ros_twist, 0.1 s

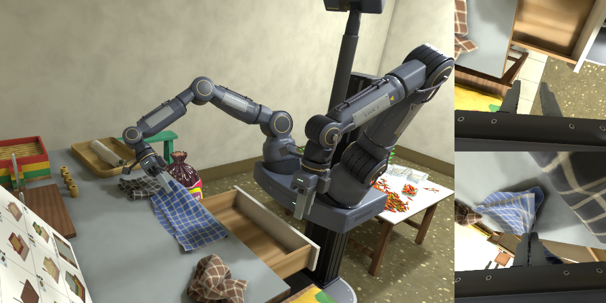R 561 -182 833, -24 74 -62, -57 -63 -53, 2. L 388 240 932, 9 0 -100, -98 -18 -9, 30. Base. Camera 997 675 1390, -57 -72 -39, -80 59 7

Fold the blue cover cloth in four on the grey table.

right_twist: {linear: {x: -0.001, y: 0.015, z: 0.037}, angular: {x: -0.12, y: -0.63, z: 0.23}}
right_gripper: {position: 0.000}
left_twist: {linear: {x: 0.000, y: 0.000, z: 0.000}, angular: {x: 0.00, y: 0.00, z: 0.00}}
left_gripper: {position: 0.030}
cmd_vel: {linear: {x: 0.000, y: 0.000}, angular: {z: 0.00}}
